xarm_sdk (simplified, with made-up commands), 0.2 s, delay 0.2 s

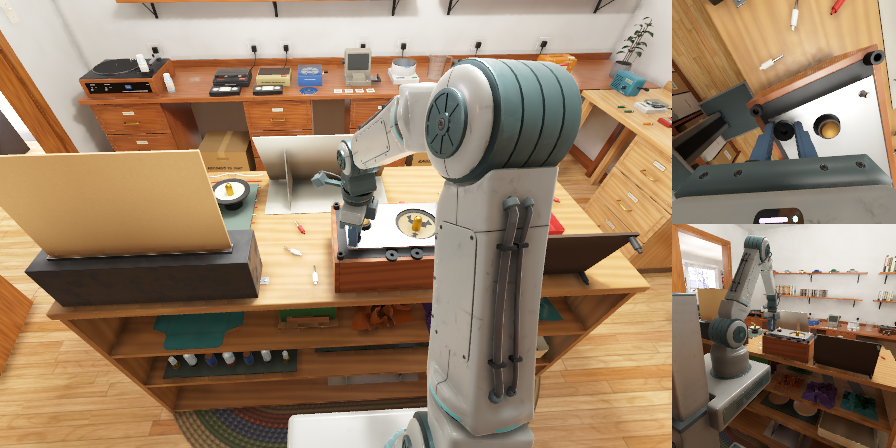R 521 75 173, 0 0 -100, 94 -33 0, 28. Base. Head -3 45. Camera -6 148 736, 71 -4 -70, -5 -100 0
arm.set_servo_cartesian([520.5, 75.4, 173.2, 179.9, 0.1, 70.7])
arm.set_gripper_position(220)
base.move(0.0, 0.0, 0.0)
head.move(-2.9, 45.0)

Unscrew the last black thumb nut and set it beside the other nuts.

arm.set_servo_cartesian([521.9, 75.0, 173.8, 179.9, 0.2, 127.1])
arm.set_gripper_position(0)
base.move(0.1, 0.0, 0.0)
